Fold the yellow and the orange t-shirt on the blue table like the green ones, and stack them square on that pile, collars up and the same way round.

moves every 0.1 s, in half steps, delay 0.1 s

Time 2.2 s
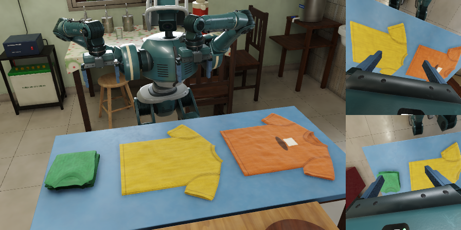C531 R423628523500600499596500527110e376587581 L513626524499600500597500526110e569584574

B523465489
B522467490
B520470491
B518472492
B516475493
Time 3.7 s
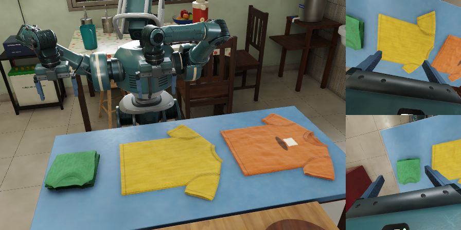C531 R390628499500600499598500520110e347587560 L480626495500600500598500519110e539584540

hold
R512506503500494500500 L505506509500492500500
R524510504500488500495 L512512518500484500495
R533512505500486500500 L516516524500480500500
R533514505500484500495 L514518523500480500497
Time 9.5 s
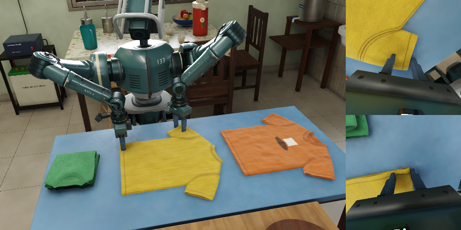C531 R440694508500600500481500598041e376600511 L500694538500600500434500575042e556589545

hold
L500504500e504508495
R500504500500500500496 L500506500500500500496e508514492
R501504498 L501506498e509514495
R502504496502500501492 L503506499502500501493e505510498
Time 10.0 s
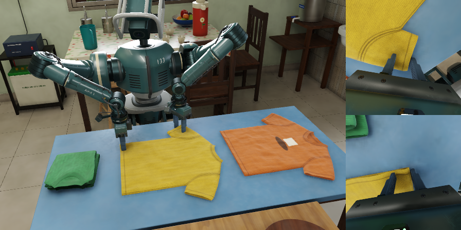C531 R441694508500600499481501598038e376600511 L500694537500600499434501575038e557590544

R502504496 L503506497
R500504496503500499495 L503506497502500501496
R500504494 L503506497e510512498
R500504496502500501496 L503506497502500501495e514516497
R500504494 L504506495e512514498
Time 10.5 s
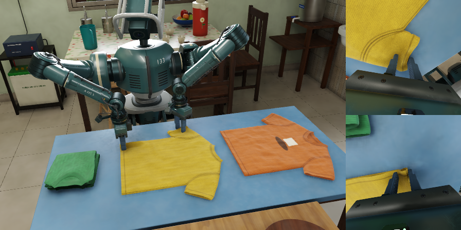C531 R441694507500600499481501598025e376601510 L501694537500600499435501576025e558591544

R500504496500500500495 L503506497502500501495e509510499
R500504494 L504506495e510512498
R500504496502500501495 L503506497502500501495e512516496
R500504494 L506506496
R500504496502500501493 L506506496502500501492
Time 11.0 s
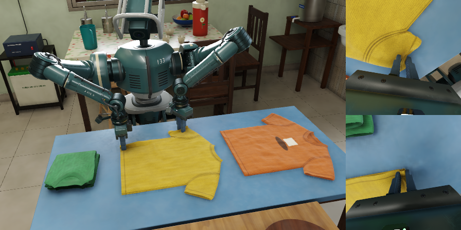C531 R441694505500600500481500598014e376601510 L502694536500600500435500576015e561594544

R500504494500500500493 L507506494500500500493
R500504494 L504508495
L504508495
hold
hold
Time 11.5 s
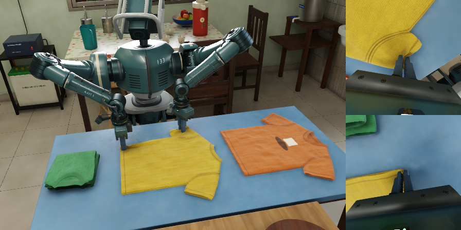C531 R441694504500600499481501598005e377601510 L503694535500600499435500576006e563595545

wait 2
R500500496504500502500 L504494491504504502500
R500494494506500500500 L505480483506508502500
R502492494506500500500 L505472478505512504500
R502490496506500500500 L505470478505514504500
R500490494508500501500 L504470474507516505500
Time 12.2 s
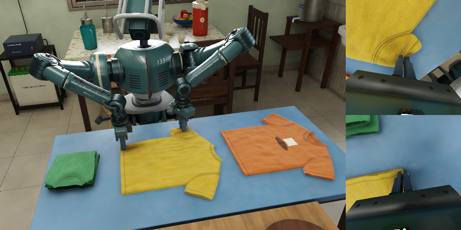C531 R442693503500600503481497598005e376602510 L504691532498600503439497579006e566595547

R500490494508500501500 L505470472507516505500
R500490494508500501500 L505468472507518505500
R500490494510500502500 L506468470509518504500
R501492492510500502500 L505470467509520504500
R501492492510500502500 L505472467509520504495
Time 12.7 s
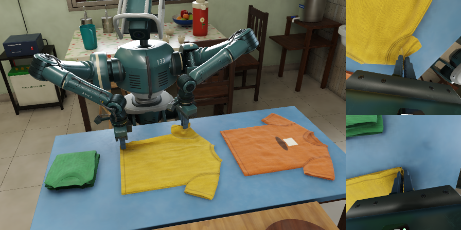C531 R442690502498599511481489598005e377602509 L505682524495599510452489587006e570598550

R501490492510500502500 L506472466509522504500
R501492492510500502500 L506476464509522504500
R501494492510500502500 L506482464512522503500
R502494490510500502500 L506486464512524503500
R501496492512500503500 L506490464510524502500
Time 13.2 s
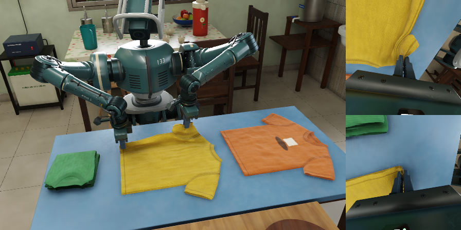C531 R442688500496598519481480596005e378604508 L507676516493598519469480593004e569601546

R501498492512500503500 L506496464510522502500
R502498490512500503500 L506502464513522501500
R501498492512500503500e505518489 L507506462513524501500e470514468
R501502492510500502500e500524489 L507512462511524500500
R499502491510500502500e500526489 L506516464509522499500
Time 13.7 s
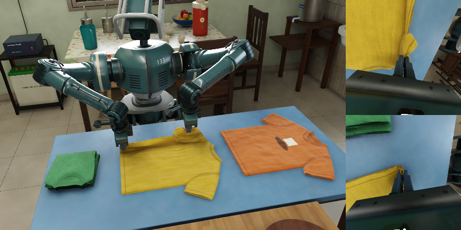C531 R443687497494595531482468593005e381607505 L509674505497595532493468594004e563605538

R500502494508500501500 L506520466509522499500
R499500497 L506522470509520499500
L503514482506512500500
hold
L500500500
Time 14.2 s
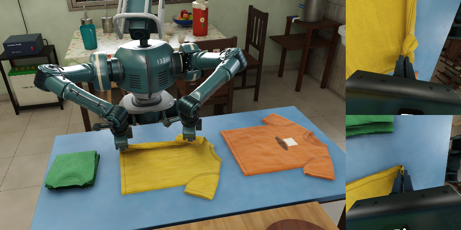C531 R442687496493593536482463591005e381610504 L510679497504592540509460591004e555610531

hold
hold
hold
hold
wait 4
R501502498 L502504494501504498500
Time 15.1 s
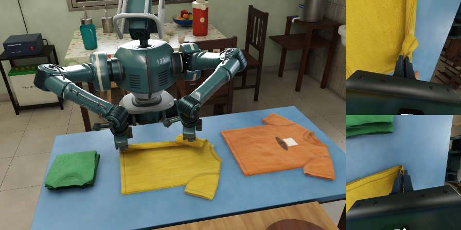C531 R442687496493593536482464591005e381610504 L510679497503592540509460591004e555610531

R501504498498500499500 L502510490503506499500
R502504496496500498500 L502514486505508498500
R502504496494500500500 L502516484505510498500
R502504494494500500500 L504518480505512498500
R502504494494500498500 L505522478505514498500
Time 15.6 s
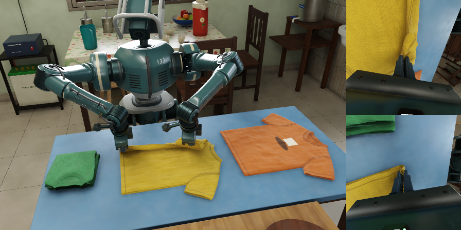C531 R443688495494594533482466592005e381610504 L511681494507591542514458589004e552613528

R500504494494500498500 L505522478505514498500
R500504494494500500500 L504520480507512499500
R502504494494500500500 L504518480505512498500
R502504494494500500500 L503518482505512498500
R500504496 L504514486504510500500
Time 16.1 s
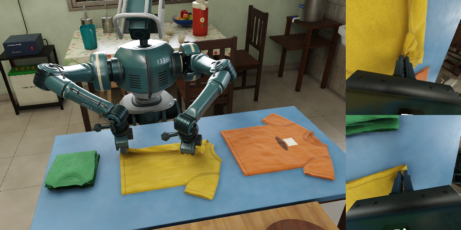C531 R443689494495596528482472594005e381610504 L512687488514588546524452584004e545619524

R502502496496500498500 L502512490503508499500
R501502498 L501506492
hold
hold
hold
R501500498497500501500 L499500497495500502510
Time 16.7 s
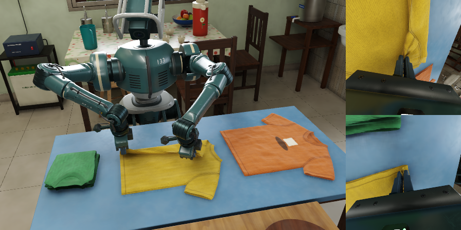C531 R443690493495597525482474595005e380609505 L512689486517587547528450582004e541622522

R502498494494500500510 L498498495490500504500
R501498492490500498500 L497498492484500506500
R501500492490500498516 L496498490484500506508
R501500492490500498500 L498498490484500506500
R501498492490500498507 L498498490482500506508
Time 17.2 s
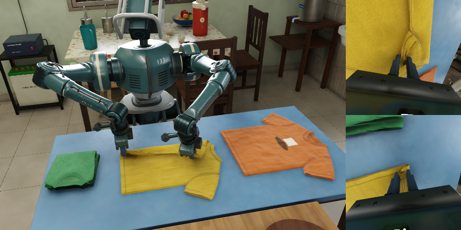C531 R444690491496598520481480596022e380608505 L512689484514592538530460587022e545619524

R501498492490500498500 L497498492482500506500
R501500492490500498507 L495498491482500506506
R501500492492500499500 L498498490484500506500
R500500494492500499500 L497498492487500505500e513486510
R502500496 L498498495492500503500
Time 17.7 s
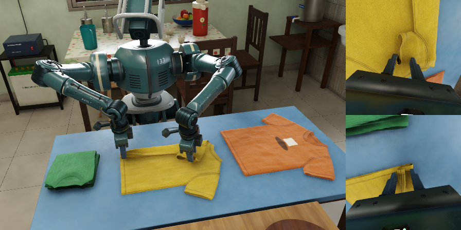C531 R444689489498599511481489598036e379607506 L511688482509597523531476592036e551616527

hold
hold
hold
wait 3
R499494497 L499494497497500501500
R500488496 L499486493
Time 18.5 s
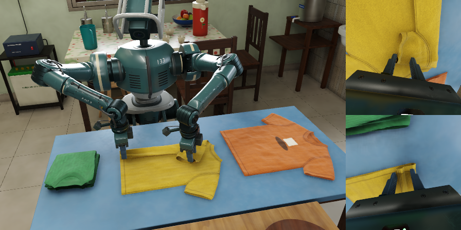C531 R444689489498600509481491598036e379606506 L511688481507598519532479593036e552615528

R500484494498500499500 L498480488497502501500
R500482494 L497478486495502502500
R500478494498500499500 L498478484495502502500
R500474494498500499503 L501476481495502502503
R500470494496500500500 L505478478495502502500
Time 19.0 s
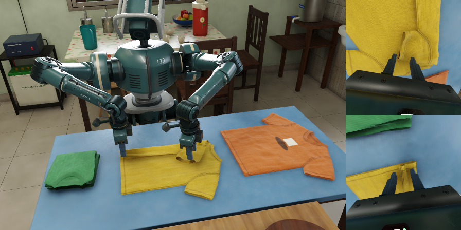C531 R444684487499600507481493598037e378605507 L510683477506599515533483593036e551613528

R500466494 L506478474493502501500
R502464494498500499500 L510480472493502501500
R500462494498500499500 L510480470495500502500
R500458496498500499500 L514482467494502504500
R500454496496500498500e491488511 L515486465492502503500
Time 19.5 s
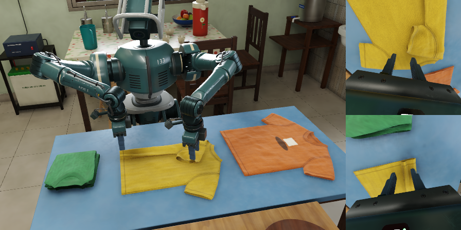C531 R444676486499600505481495598039e377601510 L512677471504599510535489593039e550612528

R499454497e491488511 L520488463493502501500
R497454497497500501503e495486511 L520490463495502502503
R499452497497500501500 L522494462495502502500
R498454499498500499500 L522496462495500502500
R497456501498500499500 L522496464495500502500
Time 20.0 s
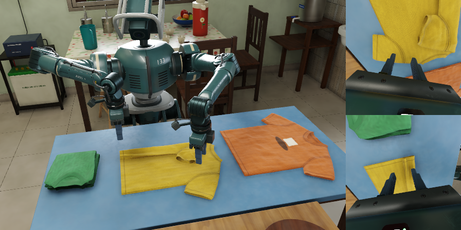C531 R444662485500600502481498598042e376597513 L518674460502600504537496593042e548614527

R498458499 L521496465495502502500
R500462500498500499500 L519500469496502500500
R500468500 L515500474496500500500
R497482501 L509500484
hold
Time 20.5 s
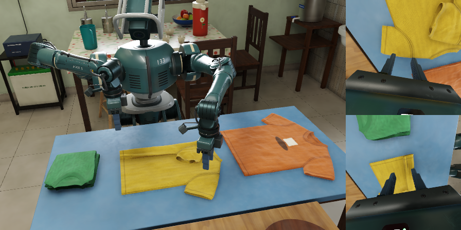C531 R444652485500600501481500598042e375593516 L523674452500600500537500593042e545617524

R500500500
hold
hold
R498500499499502502500
R494498498498504499500
R489494495498504499500
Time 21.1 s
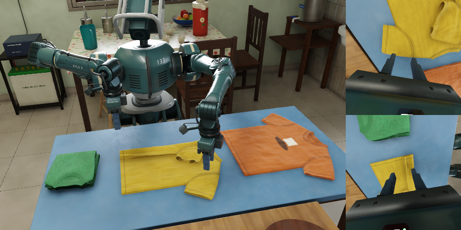C531 R443651485500600500482500598042e375593516 L523674452500600500537500593042e544617524

R482492492498508499500
R476490490498510499500e484492517
R470488490497514497500e479488524
R463484489495516496500e472488530
R457482489496518494500e467492532
